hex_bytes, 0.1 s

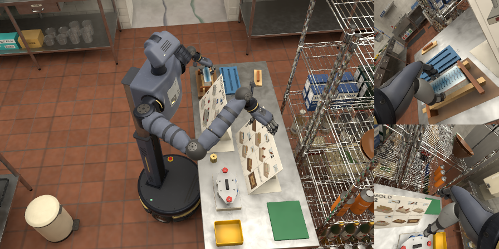R 296 1270 947, 0 100 0, 94 0 -35, 96, tips 15 -12 123, 21 106 124, 4 106 125, -13 107 122, -28 104 102. L 64 1635 1690, 1 100 0, -100 1 -7, 43, tips 16 -16 125, 24 -74 125, 6 -74 125, -10 -43 56, -22 -42 51. Base. Camera 1758, -4 79 61, 100 5 0

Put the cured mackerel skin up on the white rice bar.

8008008008008008000008008008008008008008008008008008008008008008007F97FE80E800800800B50800800800800800800800800800800800800800800800800800800
